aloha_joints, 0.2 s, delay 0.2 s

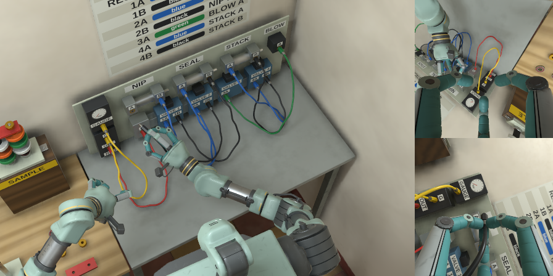R joints 29 18 -49 81 73 23 -6, 657 -36 252, 87 44 22, 20 -72 67, 5, tips 0 -10 133, 11 6 133, -8 5 133. L joints 42 42 -38 130 90 -102 51, 479 133 293, 44 -45 -77, -56 53 -63, 42, tips 0 29 133, 25 -14 132, -25 -15 133. Torso joints 509. Base. Camera -254 172 1761, 46 -21 -86, -42 -91 -1
[0.733, 0.739, -0.656, 2.273, 1.564, -1.775, 0.884, 0.29, 0.000, 0.029, 0.133, 0.025, -0.014, 0.132, -0.025, -0.015, 0.133, 0.502, 0.320, -0.850, 1.419, 1.269, 0.399, -0.106, 0.04, 0.000, -0.010, 0.133, 0.011, 0.006, 0.133, -0.008, 0.005, 0.133, 0.509, 0.000, 0.000, 0.000]

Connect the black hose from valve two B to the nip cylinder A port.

[0.675, 0.775, -0.614, 2.300, 1.536, -1.726, 0.827, 0.29, 0.000, 0.029, 0.133, 0.025, -0.014, 0.132, -0.025, -0.015, 0.132, 0.439, -0.010, -0.537, 1.281, 1.708, 0.427, -0.804, 0.04, 0.000, 0.006, 0.120, -0.011, -0.007, 0.113, 0.013, -0.007, 0.113, 0.509, 0.000, 0.000, 0.000]
